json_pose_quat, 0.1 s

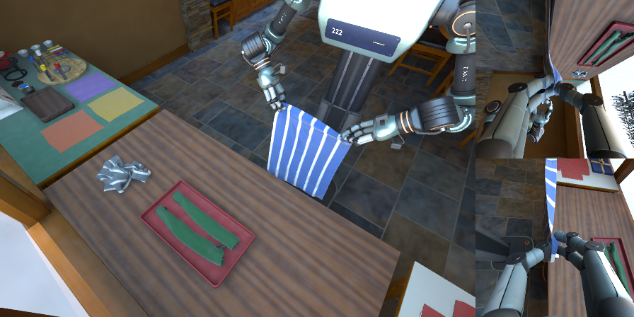R 337 -125 1161, 15 70 -70, 98 0 21, 0, tips 0 -4 143, 12 7 145, -12 5 145. L 339 125 1162, 14 -69 -71, 99 14 6, 0, tips 0 4 143, 12 -3 145, -12 -4 145. Base. Camera 979 168 1724, -49 -38 -78, -61 79 0
{"right": {"position": [0.337, -0.125, 1.161], "rotation": [0.196, -0.625, -0.679, -0.332], "gripper": 0.000, "thumb": [0.000, -0.004, 0.143], "index": [0.012, 0.007, 0.145], "middle": [-0.012, 0.005, 0.145]}, "left": {"position": [0.339, 0.125, 1.162], "rotation": [0.307, 0.615, 0.689, -0.229], "gripper": 0.000, "thumb": [0.000, 0.004, 0.143], "index": [0.012, -0.003, 0.145], "middle": [-0.012, -0.004, 0.145]}, "base": [0.000, 0.000, 0.000]}

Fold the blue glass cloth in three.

{"right": {"position": [0.344, -0.125, 1.157], "rotation": [0.189, -0.627, -0.678, -0.332], "thumb": [0.000, 0.011, 0.135], "index": [0.012, -0.006, 0.139], "middle": [-0.012, -0.007, 0.139]}, "left": {"position": [0.346, 0.125, 1.158], "rotation": [0.308, 0.614, 0.692, -0.223], "thumb": [0.000, -0.012, 0.134], "index": [0.012, 0.009, 0.139], "middle": [-0.012, 0.008, 0.139]}}
